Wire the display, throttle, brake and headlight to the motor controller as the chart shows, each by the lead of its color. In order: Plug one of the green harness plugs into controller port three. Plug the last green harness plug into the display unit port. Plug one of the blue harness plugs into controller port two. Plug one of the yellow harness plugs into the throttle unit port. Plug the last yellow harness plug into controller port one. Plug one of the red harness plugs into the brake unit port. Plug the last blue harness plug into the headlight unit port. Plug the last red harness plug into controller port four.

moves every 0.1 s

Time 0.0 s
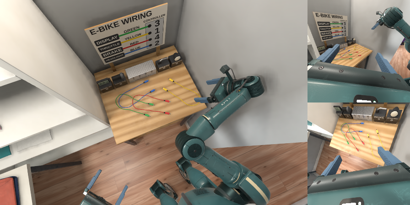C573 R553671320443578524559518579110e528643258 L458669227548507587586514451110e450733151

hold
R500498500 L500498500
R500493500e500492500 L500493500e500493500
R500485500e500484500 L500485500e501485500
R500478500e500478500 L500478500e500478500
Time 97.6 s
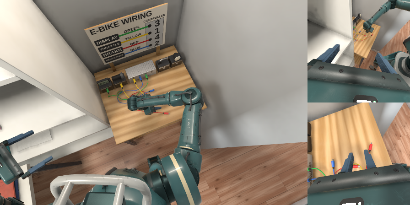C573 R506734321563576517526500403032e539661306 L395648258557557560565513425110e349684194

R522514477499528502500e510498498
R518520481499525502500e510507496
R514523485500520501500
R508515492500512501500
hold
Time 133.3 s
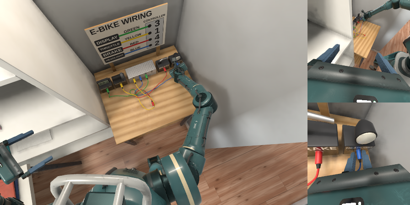C573 R538744399508565576581451533024e552662301 L395648258557557560565513425110e349684194

hold
R499498498
R496489491499503501500
R493480483499508502500
R491480478499517503500
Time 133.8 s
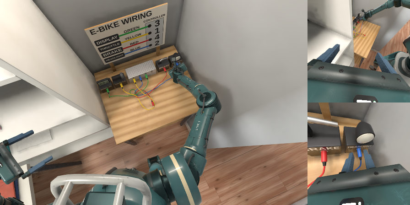C573 R537740395510565575583453530030e556658300 L395648258557557560565513425110e349684194

R489486477498526503500
R487491478498532504500
R486493478498533505500
R486496477499533505500
R486498477500533504500
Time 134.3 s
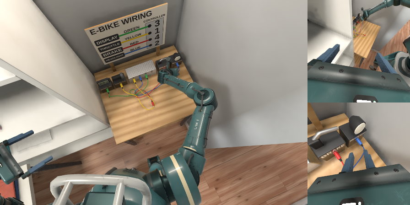C573 R531734385538569562591460489030e549657303 L395648258557557560565513425110e349684194

R485499477500533504500e468504509
R484499477500533505500
R484499477501533505500
R485501476502532504500
R485501476503532504500
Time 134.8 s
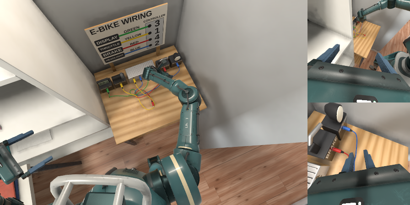C573 R523734373561572533572468438030e534660307 L395648258557557560565513425110e349684194

R485500477503532504500
R485500477503532504500
R484500477504532503500
R484500477504532502500
R485501477504532502500
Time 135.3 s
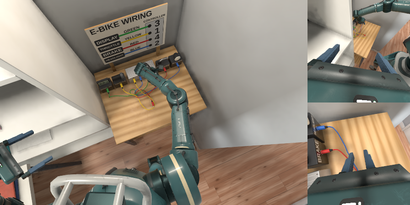C573 R514734360565576497521479405030e522665306 L395648258557557560565513425110e349684194

R485500477505532502500
R485500477505532501500
R485501477505532500500e491502499
R485502477505532500500
R485503478505532499500
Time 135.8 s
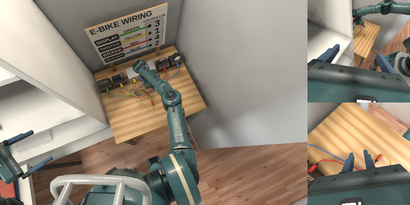C573 R506734348553579470465488407030e517667306 L395648258557557560565513425110e349684194

R486504478504532499500
R485507478504532498500
R486509478505532498500
R487512479504532497500
R488515481504532497500
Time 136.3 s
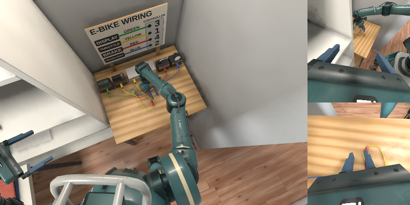C573 R498739336532582452419497442030e522672304 L395648258557557560565513425110e349684194

R489519484503529497500e512511496
R492520488502524497500e508507497
R495513493501514498500e504505498
hold
hold
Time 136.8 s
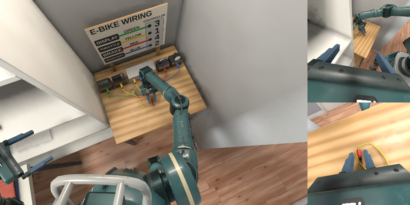C573 R495746331517582446404502472030e526676303 L395648258557557560565513425110e349684194

hold
hold
R504504493
R508508486500500501500
R507513488
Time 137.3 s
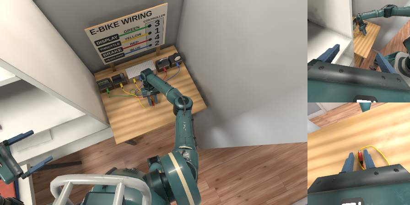C573 R496748328517583446404501472030e530676302 L395648258557557560565513425110e349684194

R502514494500501501494
R494509496499502500500
R489504496499503500500
R487500496500503500500
R489500497501503500500
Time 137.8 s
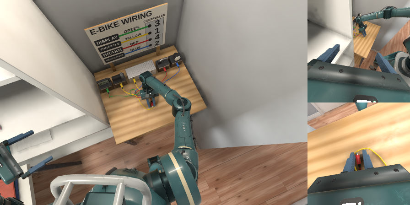C573 R493752325514582445403500476024e529679301 L395648258557557560565513425110e349684194

R493500498
hold
hold
hold
R500501504499503500500
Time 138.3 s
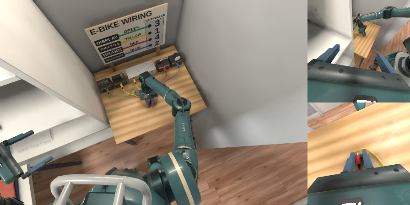C573 R491752325513583445403501478024e529679301 L395648258557557560565513425110e349684194

R500502508499505500500
R499503509500506500500
R499503508500505500500
R500503505
R500502502
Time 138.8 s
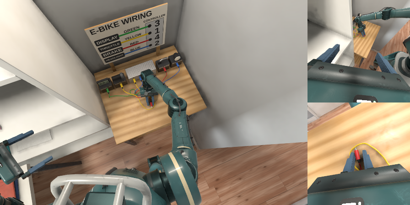C573 R491753329509582444401500485024e524680301 L395648258557557560565513425110e349684194

R500502500
hold
hold
R500501500500500500476
hold
hold
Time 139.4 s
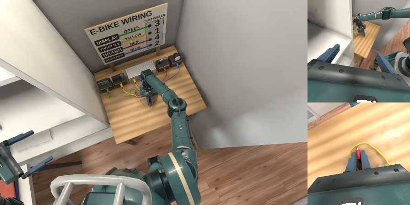C573 R491753329509582444401501485012e524680301 L395648258557557560565513425110e349684194

hold
hold
hold
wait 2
R502491500500494500500
R505482500500487500500
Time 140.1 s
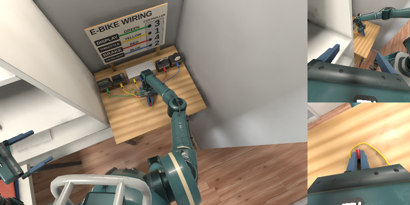C573 R491752329511582444402500482011e524679301 L395648258557557560565513425110e349684194

R509479502500479500500
R511483504500473500500
R512487507500470500500
R514490508500469500500e500488505
R515492509500469499500
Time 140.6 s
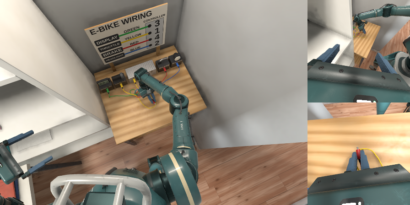C573 R497744331535582455421500439011e526674304 L395648258557557560565513425110e349684194

R516494510500469499500
R516496510500469500500
R516496511500469500500
R516497511500469500500
R514498513500469500500
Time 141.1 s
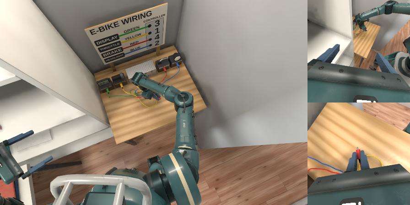C573 R506741337555582481467501406011e531669305 L395648258557557560565513425110e349684194

R511498515500469500500
R509498517500469500500e514488501
R506498518500469500500
R503498519500470500500
R499499519500470500500
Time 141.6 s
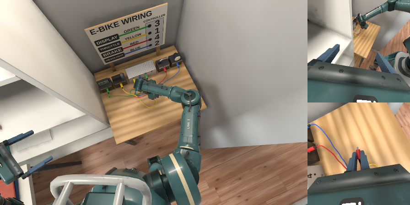C573 R510740344557581511517500402011e538665305 L395648258557557560565513425110e349684194

R497500519500469500500
R494500518500469501500
R493500518500469501500
R492500518501469500500e512490499
R491501518501469500500
